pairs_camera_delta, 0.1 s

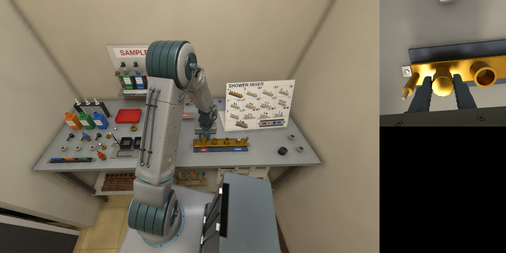R 81 72 826, 0 66 75, 100 -1 1, 31. Base. Head -77 49. Camera 737, 0 -66 -75

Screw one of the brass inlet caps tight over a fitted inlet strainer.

position x=+1 y=+0 z=+0 rotation rx=+0.0 ry=+18.5 rz=+21.0 grip=-30 | base forward=+0 left=+0 turn_left=+0.0
